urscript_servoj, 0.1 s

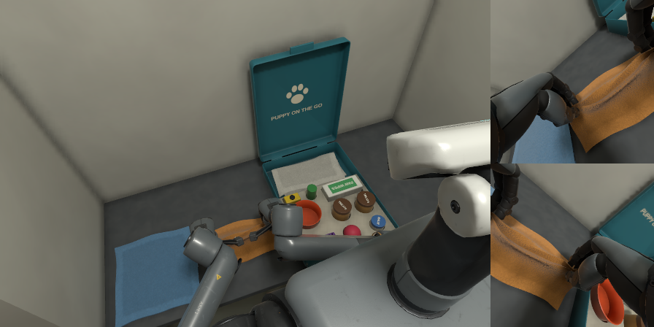R joints 15 16 -62 109 -14 -90 72, 441 27 69, -1 0 -100, 100 -9 -1, 4, tips 18 39 122, 25 60 124, 6 60 124, -14 43 56. L joints -6 48 -33 126 7 -63 47, 458 208 69, 0 1 -100, -100 9 0, 3, tips 19 -40 122, 25 -60 124, 6 -58 124, -14 -43 56. Torso joints 703. Base. Camera -4 203 930, 62 -18 -76, -37 -93 -9
servoj([0.2647, 0.2748, -1.0824, 1.8990, -0.2521, -1.5683, 1.2488]) # right
rq_move(244) # right
set_thumb([0.018, 0.039, 0.122]) # right
set_index([0.025, 0.060, 0.124]) # right
set_middle([0.006, 0.060, 0.124]) # right
set_ring([-0.014, 0.043, 0.056]) # right
servoj([-0.1040, 0.8301, -0.5829, 2.2073, 0.1280, -1.1078, 0.8175]) # left
rq_move(247) # left
set_thumb([0.019, -0.040, 0.122]) # left
set_index([0.025, -0.060, 0.124]) # left
set_middle([0.006, -0.058, 0.124]) # left
set_ring([-0.014, -0.043, 0.056]) # left
set_torso([0.703])
set_base([0.000, 0.000, 0.0000])

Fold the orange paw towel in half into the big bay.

servoj([0.2755, 0.2653, -1.0674, 1.9301, -0.2427, -1.6099, 1.2261]) # right
rq_move(255) # right
set_thumb([0.020, 0.058, 0.113]) # right
set_index([0.024, 0.048, 0.120]) # right
set_middle([0.006, 0.048, 0.118]) # right
set_ring([-0.013, 0.043, 0.056]) # right
servoj([-0.0934, 0.8441, -0.5618, 2.2476, 0.1600, -1.1490, 0.8118]) # left
rq_move(255) # left
set_thumb([0.020, -0.060, 0.114]) # left
set_index([0.024, -0.047, 0.119]) # left
set_middle([0.006, -0.048, 0.119]) # left
set_ring([-0.013, -0.043, 0.057]) # left
set_base([0.000, 0.000, 0.0004])
